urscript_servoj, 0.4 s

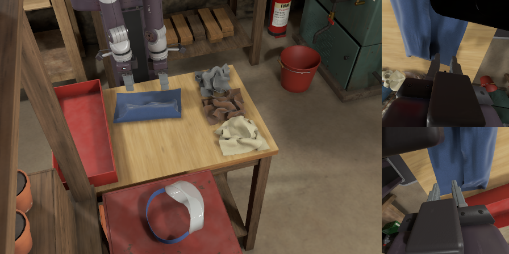R joints -22 34 49 89 9 1 -68, 385 -60 865, 10 5 -99, 98 -16 9, 31. L joints -23 49 27 99 -110 7 33, 411 71 859, 16 5 -99, -97 17 -15, 27. Torso joints 813. Base. Camera 1568 -89 1874, -66 15 -74, 25 97 -3
servoj([-0.3766, 0.5971, 0.8584, 1.5499, 0.1495, 0.0220, -1.1822]) # right
rq_move(170) # right
servoj([-0.3932, 0.8471, 0.4784, 1.7298, -1.9254, 0.1193, 0.5717]) # left
rq_move(180) # left
set_torso([0.813])
set_base([0.000, 0.000, 0.0000])

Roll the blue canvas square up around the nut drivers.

servoj([-0.3813, 0.7587, 0.7051, 1.5611, 0.1049, 0.0712, -1.1323]) # right
servoj([-0.3761, 1.2242, -0.1394, 2.0013, -1.4389, 0.0824, 0.0675]) # left
rq_move(172) # left
set_torso([0.827])
set_base([0.000, 0.000, 0.0001])
